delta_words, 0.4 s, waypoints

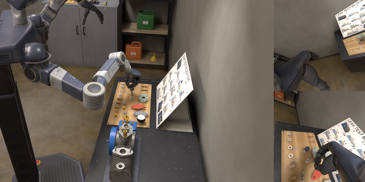R 1 771 1244, 0 100 0, 76 0 65, 19, tips 15 29 124, 23 63 125, 6 63 125, -10 41 57, -22 42 51. L -259 529 1595, 0 100 0, -95 0 -32, 96, tips 15 12 123, 21 -106 124, 4 -106 125, -13 -107 122, -28 -104 102. Base. Camera 887, 2 55 84, 100 -4 0

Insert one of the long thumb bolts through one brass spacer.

R left 3 up 48 near 87 ccw 13 close 15t501512496i499495499m500494498r500502499l500500500 L up 1 near 2 tipaway 0 B500500500
